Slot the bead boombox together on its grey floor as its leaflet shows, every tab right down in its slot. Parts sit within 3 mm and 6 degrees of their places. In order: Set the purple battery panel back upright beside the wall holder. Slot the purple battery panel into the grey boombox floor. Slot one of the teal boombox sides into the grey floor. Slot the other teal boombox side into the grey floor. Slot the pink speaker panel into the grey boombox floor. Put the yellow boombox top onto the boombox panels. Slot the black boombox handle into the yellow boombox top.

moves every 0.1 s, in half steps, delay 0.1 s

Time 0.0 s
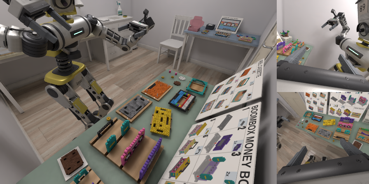C539 R432534373568573505499508400110e326516364 L483548439439507421421489561110e474592516

hold
B502500496
B506500487
B512500473
B518499460
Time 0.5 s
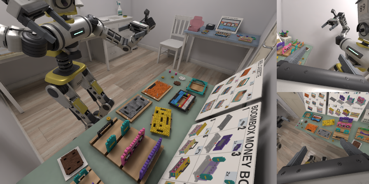C539 R431534371568573503496508400110e326516365 L484548436437507423423489563110e477592515

L501500497 B523499449
R499500498 B527499440
B531498433
B533498428
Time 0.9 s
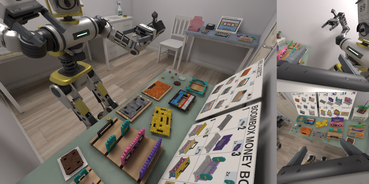C539 R428534361568573492480508402110e322516372 L491548417425507434434489574110e494592497

B534498426
L499500498 B533498426
B532497429
B529498434
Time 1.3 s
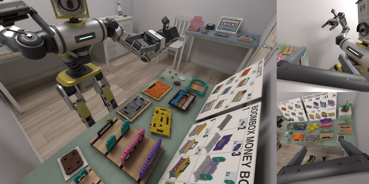C539 R421534349564573477459508409110e320516383 L494548389412507453452489587110e515592467

B526498442
L499500503 B522499451
B517499463
L501500502 B511500476
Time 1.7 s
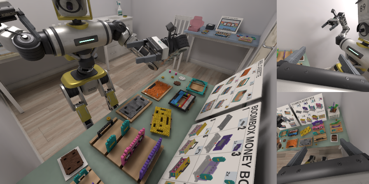C539 R413534340559573466443508418110e320516393 L492549366405507470469489594110e528592435

B505500489
R501500502 L501500504
hold
hold
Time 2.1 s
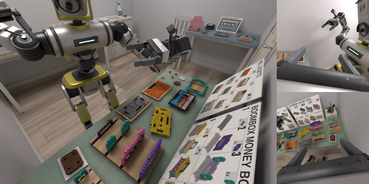C539 R412534340559573465442508419110e320516394 L492549365404507471471489595110e529592432

hold
L502504495501498497500
L503510486502496495494
L507520474505494492500
L511530462510492486492
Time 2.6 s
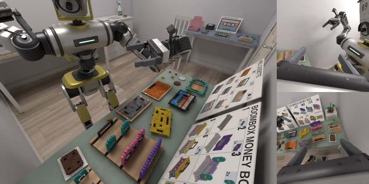C539 R412534340559573465442508419110e320516394 L492549363405509470469489594104e529592432

L514542447512488481500
L518550435514484475491
L521554430515482473500
L522556429515480473491
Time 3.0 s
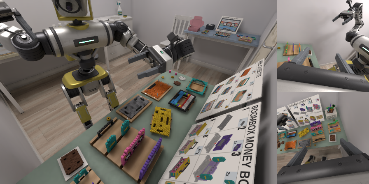C539 R412534340559573465442508419110e320516394 L495558352410525463459486590087e531587429

L522558429517480472500
L524556429516480470492
L524554429515482471500
L525556431515482473491
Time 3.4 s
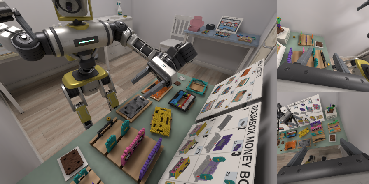C539 R412534340559573465442508419110e320516394 L501572335426550456442486580070e531579420

L525556431515480473500
L525554431515480471492
L525554431516480470500
L525554431515480473492
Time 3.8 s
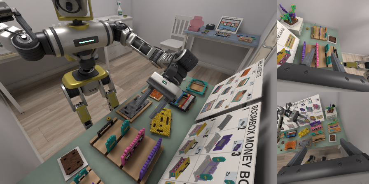C539 R412534340559573465442508419110e320516394 L506584320444569454430490570053e527572410

L524552433515482473500
L523548438514482475497
L518536451511486479500
L511526468507490485500
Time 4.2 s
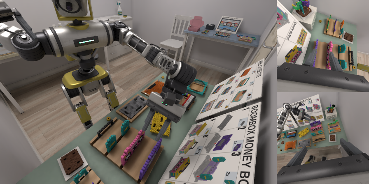C539 R412534340559573465442508419110e320516394 L511594307462582457421495561042e520566401

L507514480503494492500
L504508488500496496500
L502504493501498497500
L500504496501498497497
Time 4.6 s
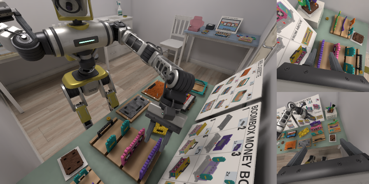C539 R412534340559573465442508419110e320516394 L513598302471586458417500556042e515562395

L500502496501500497497
hold
hold
hold
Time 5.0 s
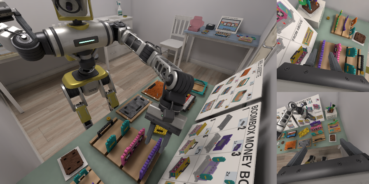C539 R412534340559573465442508419110e320516394 L513599302472587459417500556039e513561394

hold
hold
L500514500
L500530500
L500542500
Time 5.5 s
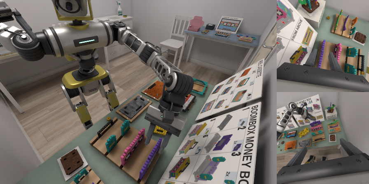C539 R412534340559573465442508419110e320516394 L513601302472587459417500556039e514561394

L498548501
L498550501
L498552501
L500550500
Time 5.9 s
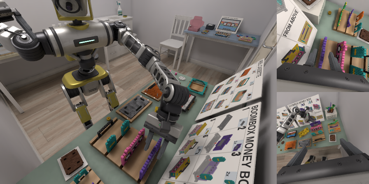C539 R412534340559573465442508419110e320516394 L513612302472587459417500556039e512567395

L498546501
L498534501
L500522500
hold
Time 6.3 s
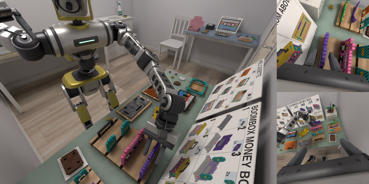C539 R412534340559573465442508419110e320516394 L513620302472587459417500556039e511570395

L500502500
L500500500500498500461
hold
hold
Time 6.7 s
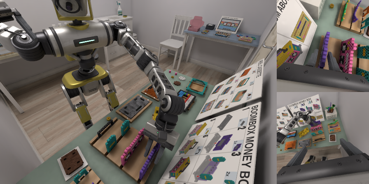C539 R412534340559573465442508419110e320516394 L513621302472587459417500556016e511571395

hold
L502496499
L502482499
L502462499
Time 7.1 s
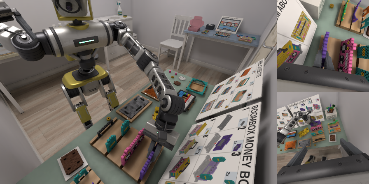C539 R412534340559573465442508419110e320516394 L513620302472587459417500556009e511571395

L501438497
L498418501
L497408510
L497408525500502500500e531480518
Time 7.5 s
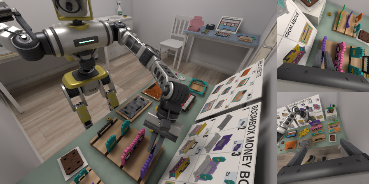C539 R412534340559573465442508419110e320516394 L513605302473587458417500556003e514566395

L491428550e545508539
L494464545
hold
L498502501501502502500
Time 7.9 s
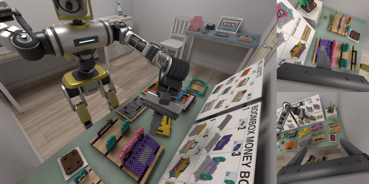C539 R412534340559573465442508419110e320516394 L512593310472587458417501556000e522565402

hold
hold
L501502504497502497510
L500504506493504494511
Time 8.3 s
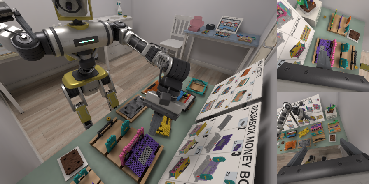C539 R412534340559573465442508419110e320516394 L512593310472586459418500557000e522565402

L503508514488506490500
L505510519483508483511
L505512524477512479500
L503512525474514478511
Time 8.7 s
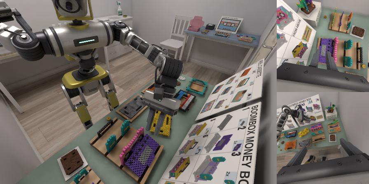C539 R412534340559573465442508419110e320516394 L512594313478584451422515560022e526570408

L502514527474514478500
L502514529474514478511
L504514528474514476500
L504512526474514476510
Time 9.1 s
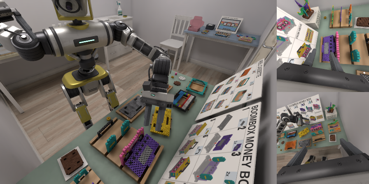C539 R412534340559573465442508419110e320516394 L513597319487576436433541563044e532577420

L502512527474514478500
L502512527474514478511
L502512527476516475500
L502512527474516476510
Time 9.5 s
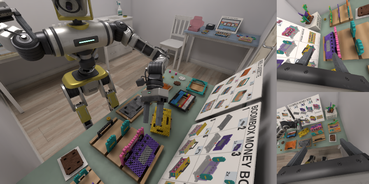C539 R412534340559573465442508419110e320516394 L513600326492562422452566558065e535584436

L501514525474514476500
L500518523474514478508
L500522517474514478500
L500528511474514476500
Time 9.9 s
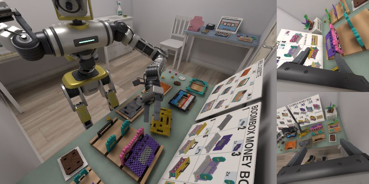C539 R412534340559573465442508419110e320516394 L514603331493549413469582549083e536587446

L499540498476512477500
L498546488478510483500
L499540485484508487500
L498526490490506491500
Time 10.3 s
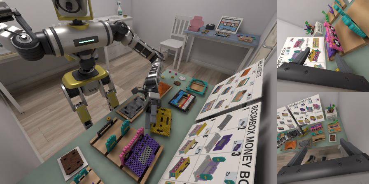C539 R412534340559573465442508419110e320516394 L513613330491534406488593535083e532594452

L500512494
hold
L500500500500500500500
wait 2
L498504490
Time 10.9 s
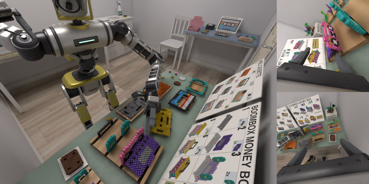C539 R412534340559573465442508419110e320516394 L513614329491532406490594533083e531595452

L497508482
L497508480
L499506481
L500504483
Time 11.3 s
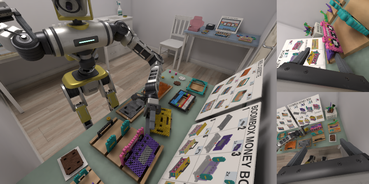C539 R412534340559573465442508419110e320516394 L513616326491532406490594533083e531596449

L498504484
L499506485
L499506485
hold
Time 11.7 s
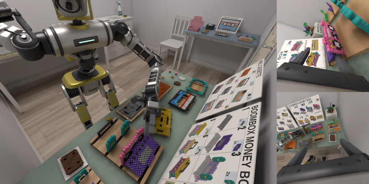C539 R412534340559573465442508419110e320516394 L512617322491532406490594533083e529596444

L499500498
hold
L500500500500500500460
L500500500500500500460
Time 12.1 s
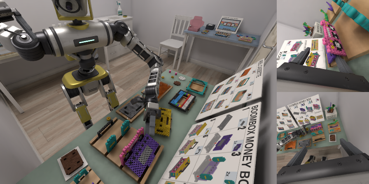C539 R412534340559573465442508419110e320516394 L512617321491532406490594533083e529596444

L500500500500500500460
L500500500500500500460
L500500500500500500465
hold
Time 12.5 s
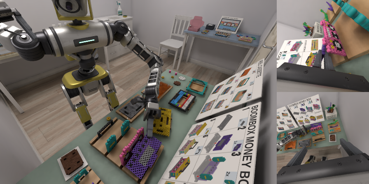C539 R412534340559573465442508419110e320516394 L512617321491532406490594533009e529596444

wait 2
L500496500
L500490500
L500490500
hold
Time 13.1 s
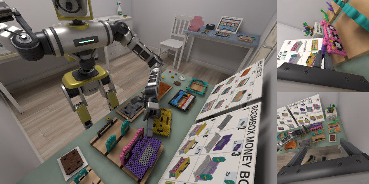C539 R412534340559573465442508419110e320516394 L512616321491532406490594533009e530596444

hold
hold
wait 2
L502498499502500506500
L504498499504498511500
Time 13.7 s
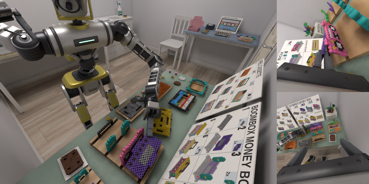C539 R412534340559573465442508419110e320516394 L512616321490533406488593534009e530595444

L506498498510496520500
L507496497514496527500
L509494496516496530500
L509496496517496532500
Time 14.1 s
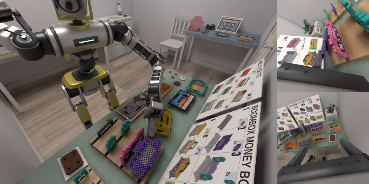C539 R412534340559573465442508419110e320516394 L514615320486539409471586541009e533590442

L509496496517496532500
L509496496515496533500
L509496496515496535500
L509496496517494534500
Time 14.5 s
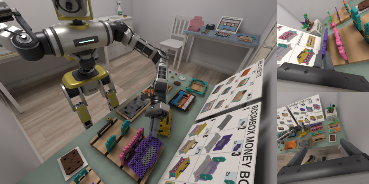C539 R412534340559573465442508419110e320516394 L516614320480545413452573549009e535586439

L509496495517494534500
L509498495517496534500
L509498495515496535500
L509498495515496533500
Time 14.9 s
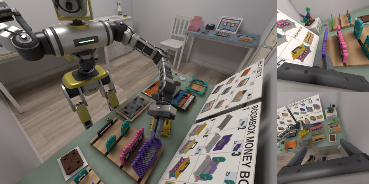C539 R412534340559573465442508419110e320516394 L518614319470550419433550555009e536584436

L511498494517494532500
L511498494517494534500
L509500495517496534500
L511498494515496533500
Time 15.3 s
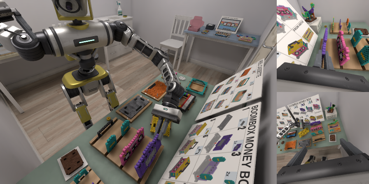C539 R412534340559573465442508419110e320516394 L520614317459551424421521557009e534584431

L509498495513496529500
L507498495511496524500
L505498496508498514500
L502500499505498507500
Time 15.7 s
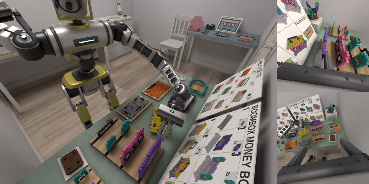C539 R412534340559573465442508419110e320516394 L522613316452549427417502556009e532583426

L500500500
hold
hold
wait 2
L503506501499500503500
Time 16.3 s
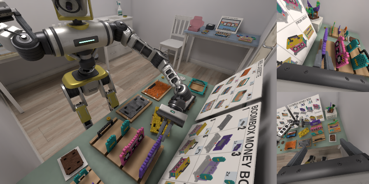C539 R412534340559573465442508419110e320516394 L522613316452549428417500556009e532583426

L505512502
L503516503
L501516502
L500518500
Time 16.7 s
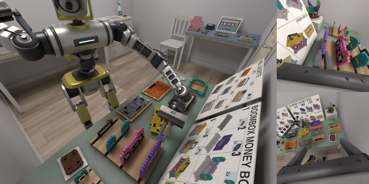C539 R412534340559573465442508419110e320516394 L522615317451548427417500556009e531584426

L500518500
L500510500
hold
hold
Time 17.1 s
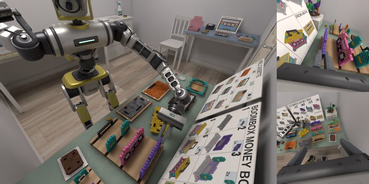C539 R412534340559573465442508419110e320516394 L522619317451548427417500556009e531586426

L500500500500500500529
hold
hold
hold
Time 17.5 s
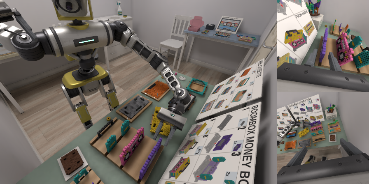C539 R412534340559573465442508419110e320516394 L522619317451548427417500556038e531586426

L499498496502500499500
L495496491507500495500
L487488483514500491500
L483482477520500486500
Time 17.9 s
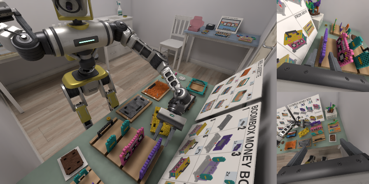C539 R412534340559573465442508419110e320516394 L521617315453554430417500556038e531583423

L480476469525500482500
L478474465531500480500
L478472465533500479500
L476470466530500478500
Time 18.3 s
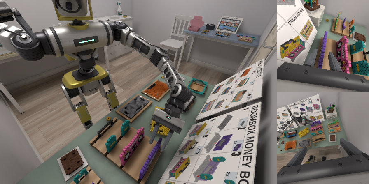C539 R412534340559573465442508419110e320516394 L516612308462573444417499556038e528570410

L480474469527500481500
L484478476522500485500
L490486485515502490500
L495492491508500493500
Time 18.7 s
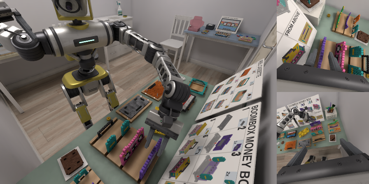C539 R412534340559573465442508419110e320516394 L513607303470585457417499556038e520562399

L497498497503500497500
hold
L500500500
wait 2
L500518500
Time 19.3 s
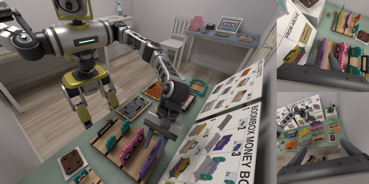C539 R412534340559573465442508419110e320516394 L513607302472587459417500556038e516559396

L500536500
L500550500
L500552500
L500544500
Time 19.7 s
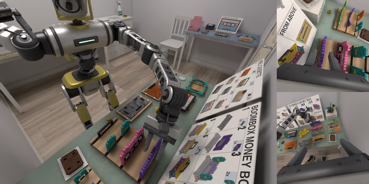C539 R412534340559573465442508419110e320516394 L513615302472587459417500556038e515564395

L500530500
L500516500
hold
hold
